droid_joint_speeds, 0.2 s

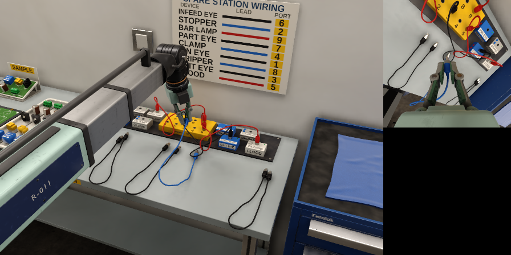R joints 2 94 140 140 -4 -80 135, 843 -46 147, 25 -8 -97, 66 -72 23, 13. Torso joints 684. Base. Camera -130 -475 753, 79 33 -52, 39 -92 1

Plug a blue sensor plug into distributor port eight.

[-0.16, -0.03, 0.072, 0.072, -0.38, 0.16, -1.18, 1.00, 0.000, 0.000, 0.000, 0.00]
